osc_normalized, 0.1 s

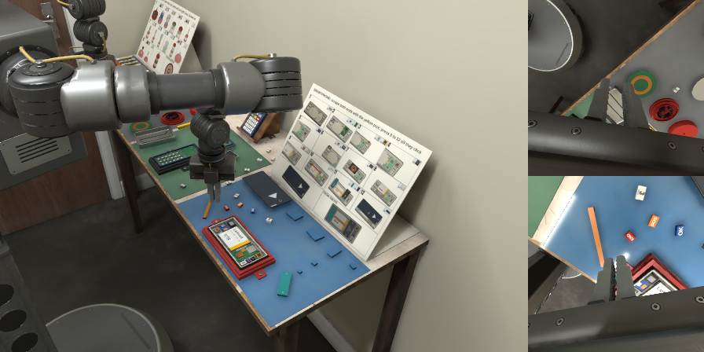R 404 -223 58, 0 1 -100, 70 -72 -1, 4. L 399 329 152, 0 0 -100, 91 42 0, 18. Base. Camera -125 -968 797, 55 58 -60, 73 -69 0

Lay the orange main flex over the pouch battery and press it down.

[-0.008, 0.035, -0.043, -0.004, -0.005, -0.033, 0.67, 0.000, 0.000, 0.000, 0.000, 0.000, 0.000, 0.66, 0.000, 0.000, 0.000]
